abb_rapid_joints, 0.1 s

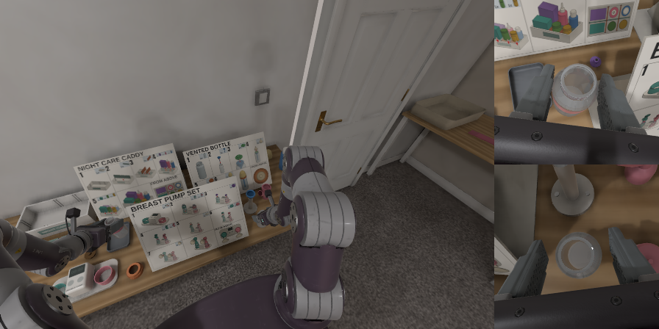R joints 24 28 59 97 149 39 -4, 420 -268 79, 57 10 -82, 18 -98 0, 70. L joints 30 37 14 114 116 43 17, 519 293 222, 71 -30 -64, -39 -92 0, 50. Torso joints 816. Base. Camera 18 -30 874, 65 -27 -71, -38 -93 0
T_ROB_R: MoveAbsJ [23.8,28.1,58.5,97.1,149.0,38.7,-3.8], vmax, fine, tool0;
T_ROB_R: g_MoveTo 70.4;
T_ROB_L: MoveAbsJ [29.8,37.2,13.9,114.2,115.5,42.8,17.2], vmax, fine, tool0;
T_ROB_L: g_MoveTo 49.9;
Set_torso [816.1];
Set_base [0.0,0.0,0.0];

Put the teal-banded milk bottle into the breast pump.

T_ROB_R: MoveAbsJ [23.8,28.2,58.4,97.1,149.0,38.5,-3.7], vmax, fine, tool0;
T_ROB_R: g_MoveTo 64.8;
T_ROB_L: g_MoveTo 42.1;
